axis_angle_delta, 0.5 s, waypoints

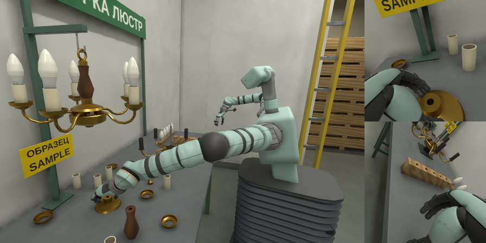R 462 -439 122, 0 -1 -100, 50 87 0, 46, tips 13 10 105, 20 68 105, 5 68 106. L 612 586 33, 32 -38 -87, -77 -64 0, 46, tips 13 -10 105, 20 -69 105, 5 -69 105. Base. Camera 80 1013 498, 44 -87 -24, -89 -45 2

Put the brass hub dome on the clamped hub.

right position: 0.0 0.0 0.0; gripper: 4.6; thumb: 0.0 -0.1 0.0; index: 0.0 0.0 0.0; middle: 0.0 0.0 0.0
left position: 0.0 0.0 0.0; gripper: 2.5; thumb: 0.0 -1.1 0.0; index: 0.0 1.1 0.0; middle: 0.0 1.1 0.0
base: 0.0 0.0 0.0
